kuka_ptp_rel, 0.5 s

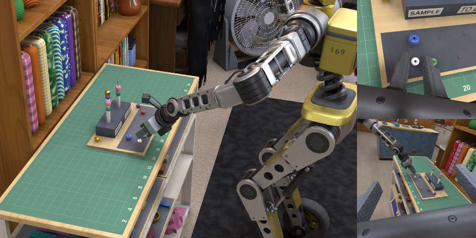R joints 23 23 13 134 -74 85 -44, 325 -109 1120, 13 99 -9, 91 -8 41, 110. L joints 57 91 -91 103 -116 15 23, 436 465 798, 67 -8 -74, -12 -99 0, 20. Torso joints 368. Camera -361 1791 1864, 38 -75 -55, -88 -47 4

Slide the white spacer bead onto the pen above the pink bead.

L: PTP_REL {A1 -0.61, A2 0.05, A3 -0.88, A4 -0.13, A5 -4.05, A6 -1.17, A7 4.47}
